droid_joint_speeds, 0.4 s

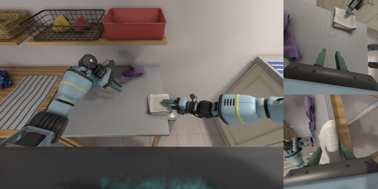R joints 91 46 -126 91 -120 -21 88, 500 -151 13, 43 80 -42, 1 -47 -88, 60. L joints 61 16 -25 67 -112 96 116, 563 131 92, -6 -62 -78, -100 -1 9, 31. Torso joints 484. Base. Head 0 52. Camera 132 0 579, 62 0 -79, 0 -100 0

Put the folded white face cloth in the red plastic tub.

[0.01, 0.01, -0.01, 0.00, -0.01, -0.03, 0.01, 0.61, 0.00, 0.00, 0.00, 0.00, 0.00, 0.00, 0.00, 0.72, 0.000, 0.000, 0.000, 0.000, 0.00, 0.00]
